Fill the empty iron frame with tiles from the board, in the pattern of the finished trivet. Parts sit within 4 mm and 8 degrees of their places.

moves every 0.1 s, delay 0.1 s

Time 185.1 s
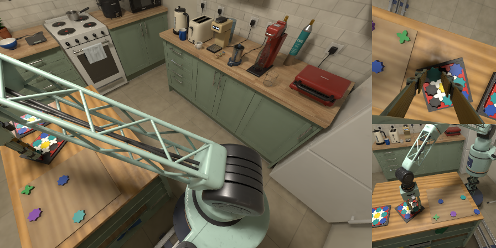C554 R286686337502600499420502560051e381536313

R487507510
R493507504
R497506501
R500505499
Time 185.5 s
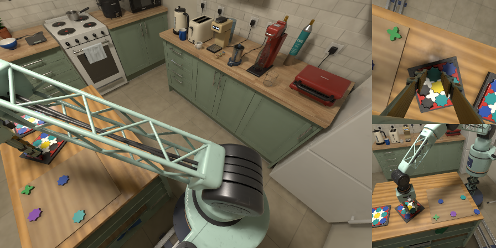C554 R281689341501600499419501559051e379544315

R500503499
hold
R500501500
hold
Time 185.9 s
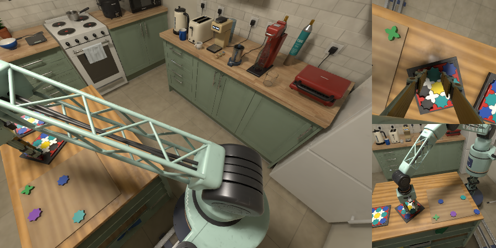C554 R281690341500600500419500559051e379545315

hold
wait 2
R500501500499499500500
R500502500
R500504500
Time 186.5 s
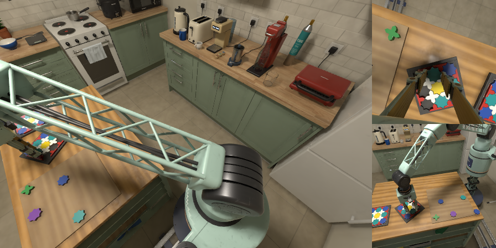C554 R281690341500600499419501558051e379545315

R500504500
R500504500
R500504500
R500504500
